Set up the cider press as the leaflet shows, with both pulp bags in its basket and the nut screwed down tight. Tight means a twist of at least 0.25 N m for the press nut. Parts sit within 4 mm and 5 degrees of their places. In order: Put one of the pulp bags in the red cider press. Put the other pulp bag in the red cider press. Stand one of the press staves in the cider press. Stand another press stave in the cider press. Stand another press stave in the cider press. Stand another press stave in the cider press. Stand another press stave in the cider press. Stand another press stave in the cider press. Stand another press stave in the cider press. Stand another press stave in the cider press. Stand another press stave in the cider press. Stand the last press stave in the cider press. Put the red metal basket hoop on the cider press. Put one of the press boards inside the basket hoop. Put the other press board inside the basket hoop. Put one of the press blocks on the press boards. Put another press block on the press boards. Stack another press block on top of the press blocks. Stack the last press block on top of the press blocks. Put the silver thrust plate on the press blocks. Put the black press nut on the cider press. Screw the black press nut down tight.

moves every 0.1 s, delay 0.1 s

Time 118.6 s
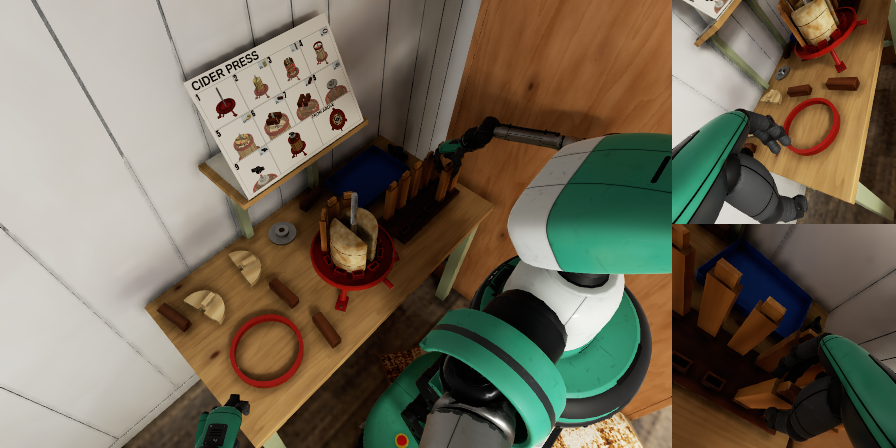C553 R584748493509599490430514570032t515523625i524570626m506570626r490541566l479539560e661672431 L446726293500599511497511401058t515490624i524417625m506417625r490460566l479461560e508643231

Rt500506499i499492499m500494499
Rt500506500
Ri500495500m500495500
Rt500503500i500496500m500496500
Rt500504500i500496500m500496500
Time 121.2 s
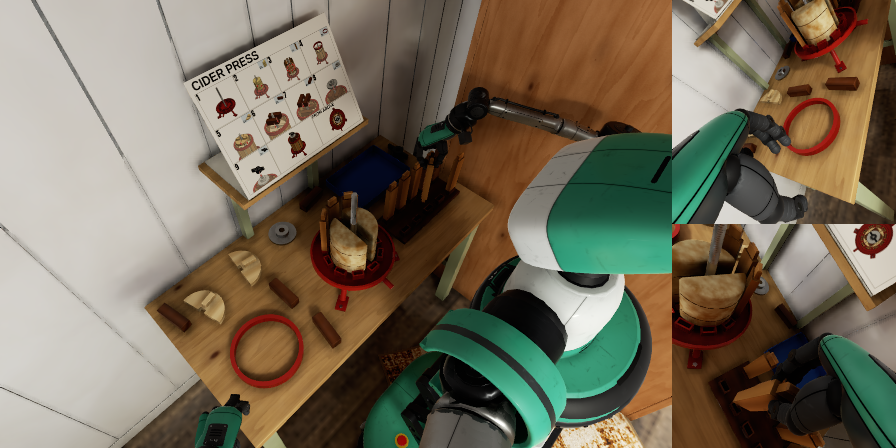C553 R557706459512599496403512521013t515532624i524560626m506560625r490542557l478541551e654670435 L446726293500599511497511401058t515490624i524417625m506417625r490460566l479461560e508643231

R467477456499484501500e466512510
R465478456499485501500
R464479457499486501500
R461482458499487501500
R459483461499488501500
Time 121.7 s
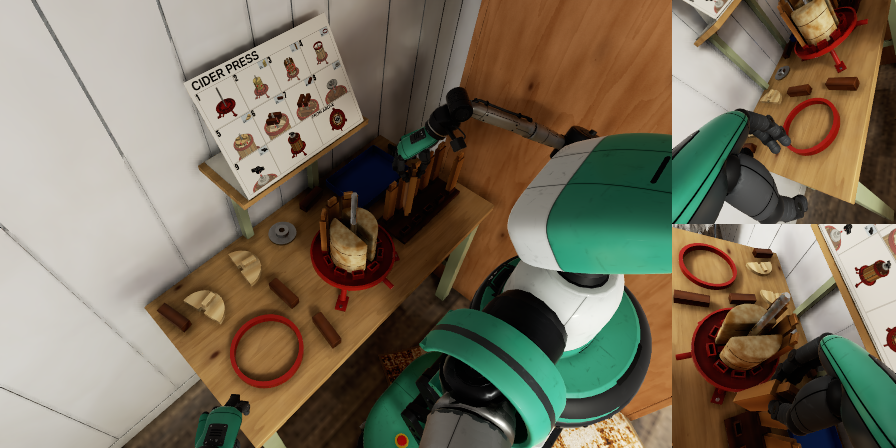C553 R537694434511599498401511491013t515532624i524560626m506560625r490542557l478541551e633676440 L446726293500599511497511401058t515490624i524417625m506417625r490460566l479461560e508643231

R456485463499489502500
R453486466499490502500
R451489469499491502500
R449492472500491502500
R447498475500491502500
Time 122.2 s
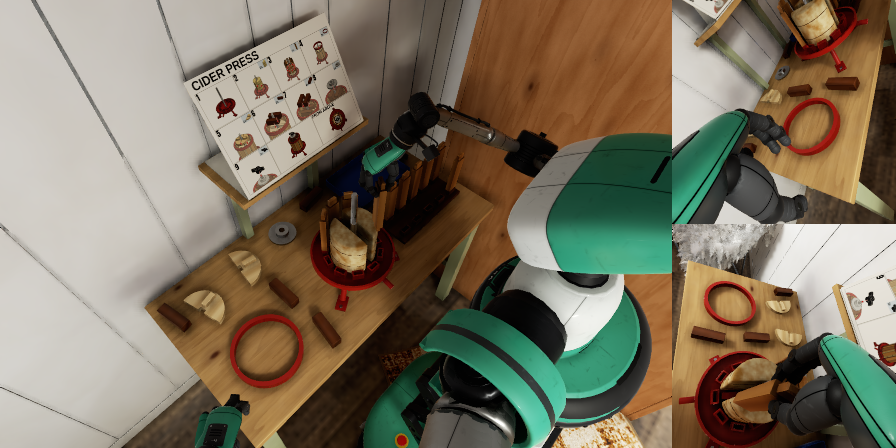C553 R516688419510600499404509475013t515532624i524560626m506560625r490542557l478541551e605677438 L446726293500599511497511401058t515490624i524417625m506417625r490460566l479461560e508643231

R447504479500492502500
R451513485500493502500
R458523492501493502500
R467533500502494501500
R475541506502495501500
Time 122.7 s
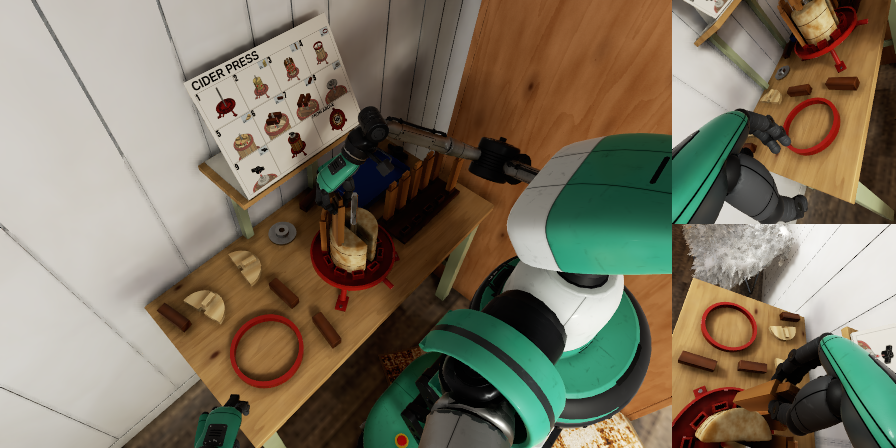C553 R492694410509600501408508461013t515532624i524560626m506560625r490542557l478541551e585676430 L446726293500599511497511401058t515490624i524417625m506417625r490460566l479461560e508643231

R484548511502495500500
R491551514502496500500
R497544515502498499500
R500534512501499499500
R501518507501499500500
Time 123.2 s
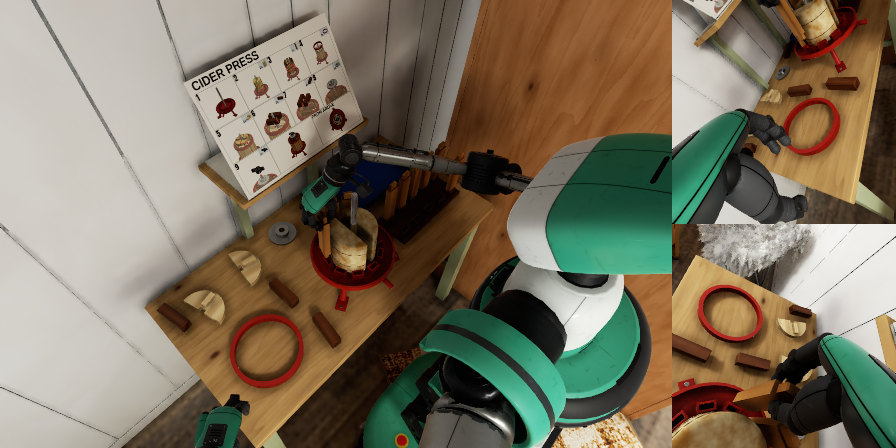C553 R485716416510599505411511456013t515532624i524560626m506560625r490542557l478541551e583681425 L446726293500599511497511401058t515490624i524417625m506417625r490460566l479461560e508643231

R501507502
hold
hold
R503506501499501500500
R505511501498502501500
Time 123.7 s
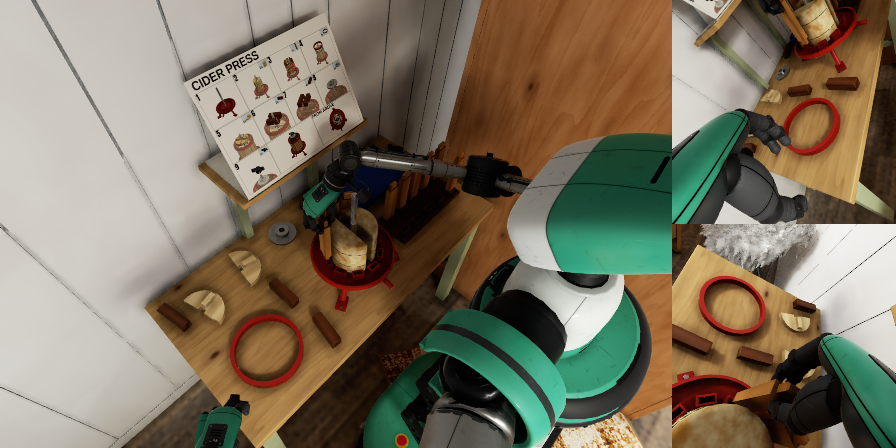C553 R485720417510599505411511455013t515532624i524560626m506560625r490542557l478541551e584682425 L446726293500599511497511401058t515490624i524417625m506417625r490460566l479461560e508643231

R505509500t503516494i498490496r500501499l500501500
hold
hold
R500500500
hold
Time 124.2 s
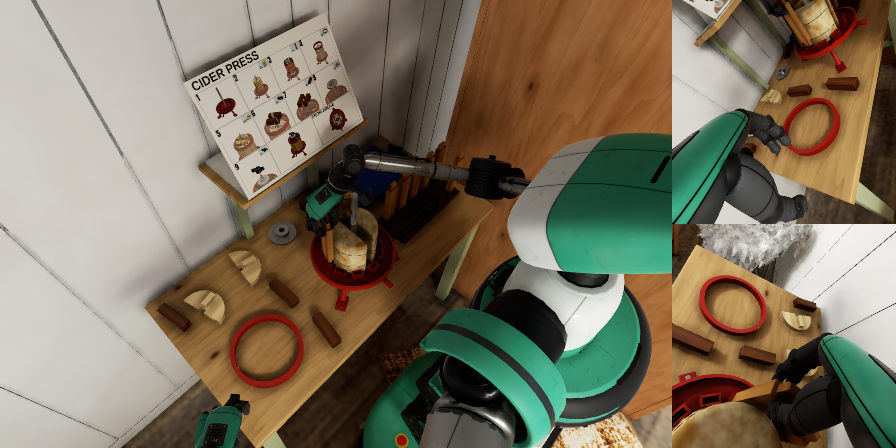C553 R487723417509600504411510456013t515532624i523560625m506560625r490543556l478542551e586684426 L446726293500599511497511401058t515490624i524417625m506417625r490460566l479461560e508643231

hold
hold
R501500500500499501500
Re502498503
R500502500
R500503500
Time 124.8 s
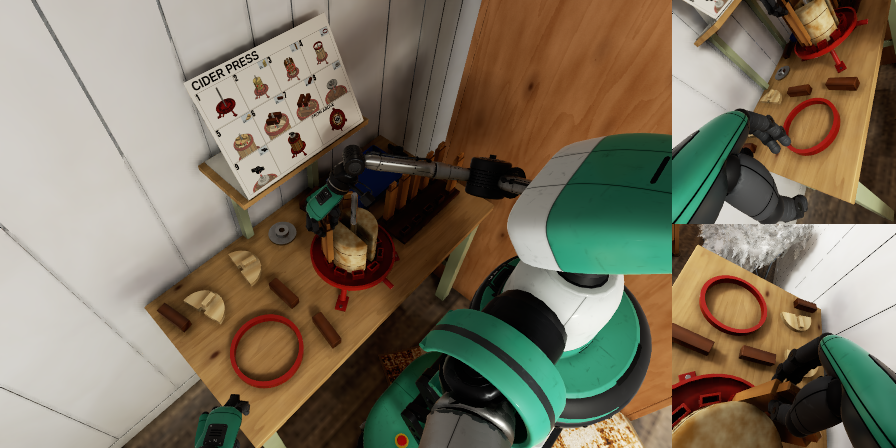C553 R487723417508600504411509455013t515532624i523560625m506560625r490543556l478542551e586684426 L446726293500599511497511401058t515490624i524417625m506417625r490460566l479461560e508643231

R500504500
R500504500
R500505500
R500506499
R501506499
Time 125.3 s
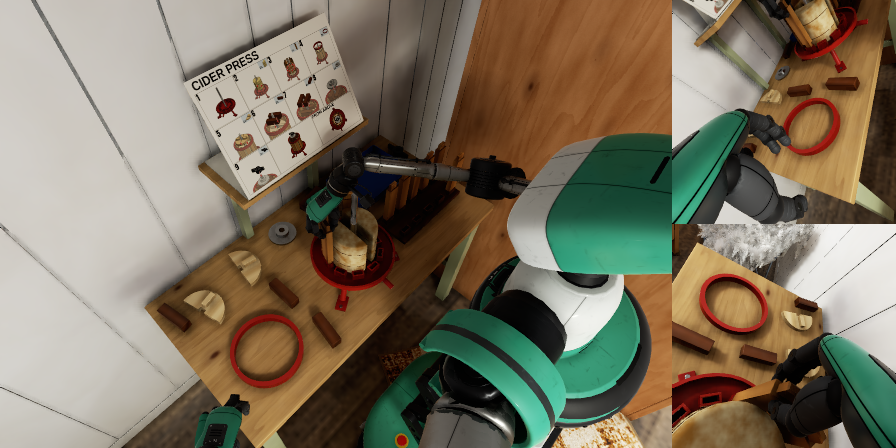C553 R487726417508600504411509456013t515532624i523560625m506560625r490543556l478542551e586685426 L446726293500599511497511401058t515490624i524417625m506417625r490460566l479461560e508643231

R501505499t501516496
R500505500
R500506500
R500506500
R500504500
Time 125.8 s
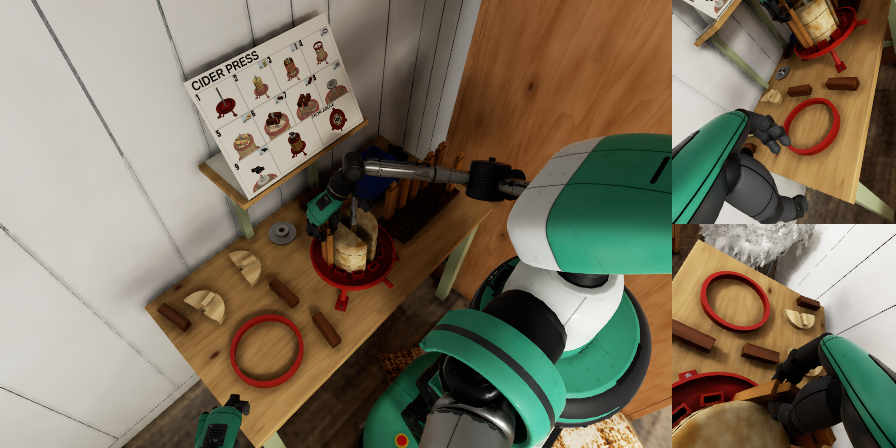C553 R487729417508600504411509455013t514532624i523559625m506560625r490543556l478542551e587686425 L446726293500599511497511401058t515490624i524417625m506417625r490460566l479461560e508643231

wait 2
Rt501508498i499495499m500496499
Rt501500500i500500501m500499500
Rt500499500i500501500m500501500
Rt500499500i500502500m500502500
Rt500499500i500502499m500503500
Rt500498500i500503500m500503500
R501500500t500493500i500508500m500507500r500499504l501498502
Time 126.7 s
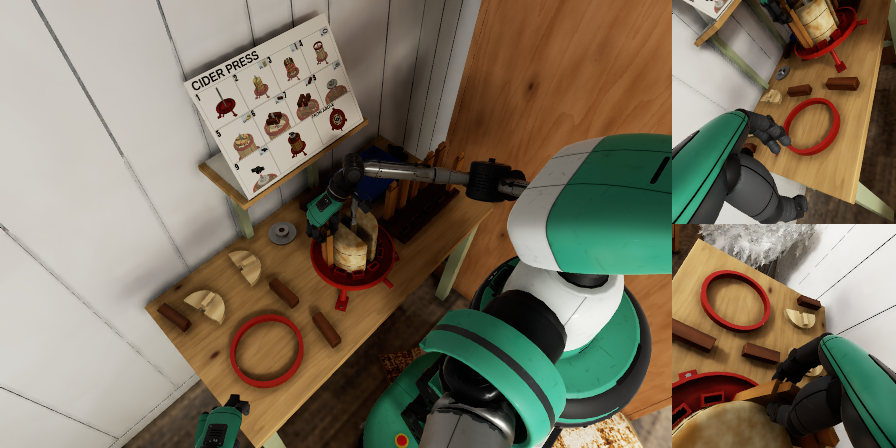C553 R487730417508600504411509455019t514529625i523562625m506563625r490543556l478542551e587686425 L446726293500599511497511401058t515490624i524417625m506417625r490460566l479461560e508643231

Rt500495500l500499502
Rm500505500r500498507l501498505
Rl500500504
Rr500500503l500499503
Rr500500502l500500502
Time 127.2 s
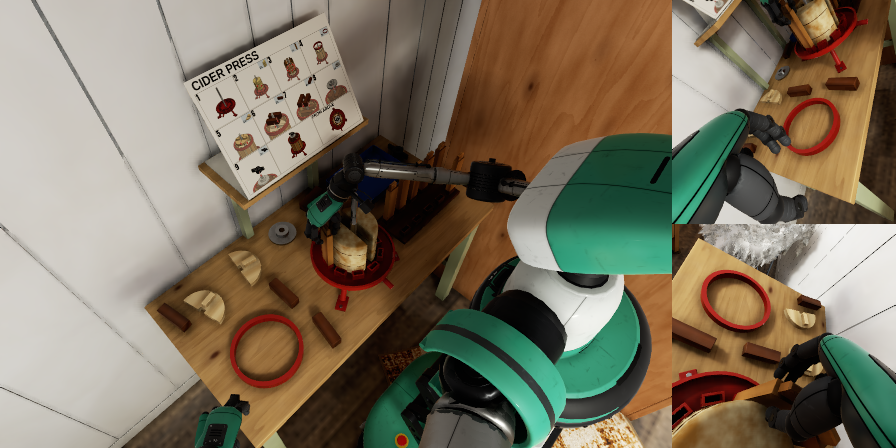C553 R487730417508600504411509456031t514524625i523570626m506570625r490541563l478540556e587686425 L446726293500599511497511401058t515490624i524417625m506417625r490460566l479461560e508643231

R500496500r500500502l500500502
R500488500
R500479500t501500500r500500502
R500471500l501500501
R500470501
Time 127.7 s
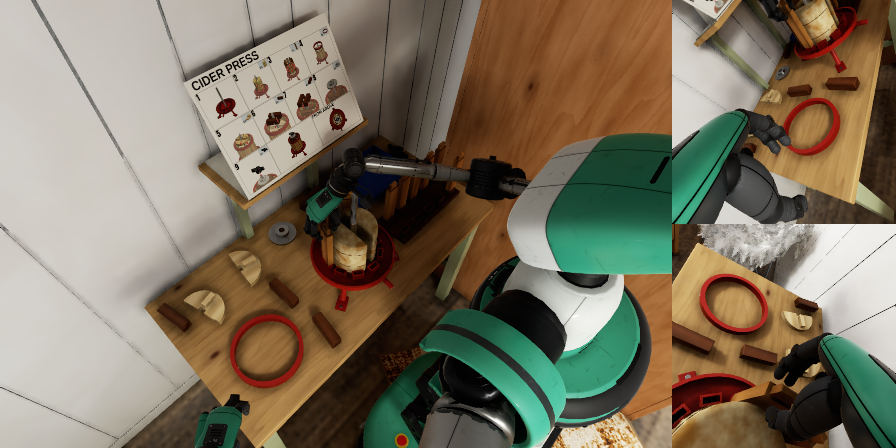C553 R487721417508600504411509455031t515524625i523570626m506570625r490541566l479540559e586684426 L446726293500599511497511401058t515490624i524417625m506417625r490460566l479461560e508643231

R500473504500501500500
R501478510500504500500l500499501
R503480520501508500500
R506482529501513499500
R510486536500517499500
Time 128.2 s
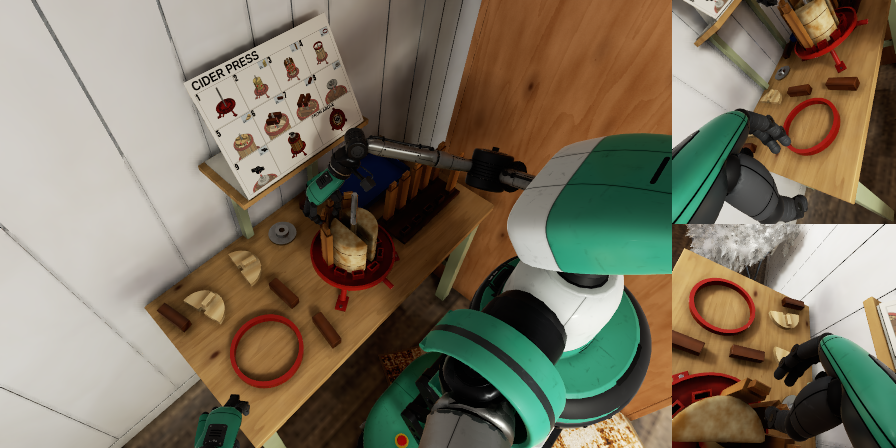C553 R488711424509600504407510465031t515524625i523570626m506570625r490541566l479539560e587679429 L446726293500599511497511401058t515490624i524417625m506417625r490460566l479461560e508643231

R514491539500519499500
R519497539500519499500
R524501536500519499500
R528505533501519499500e530502512
R531508530501519499500e533503511
